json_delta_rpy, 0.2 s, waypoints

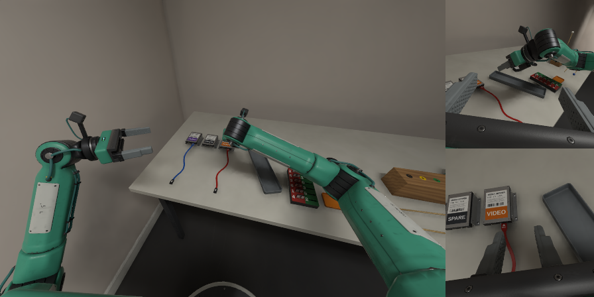R 697 -35 147, 70 -7 -71, -13 -99 -3, 39. L 505 262 284, 44 -90 -7, -90 -44 4, 110. Camera 140 6 567, 76 4 -65, 5 -100 0

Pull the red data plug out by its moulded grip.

{"right": {"position": {"x": 16.1, "y": 28.1, "z": -45.9}, "rotation": {"roll": -0.7, "pitch": 1.5, "yaw": -2.0}}, "left": {"position": {"x": 0.0, "y": -0.1, "z": 0.1}, "rotation": {"roll": 0.0, "pitch": -0.1, "yaw": 0.0}}}
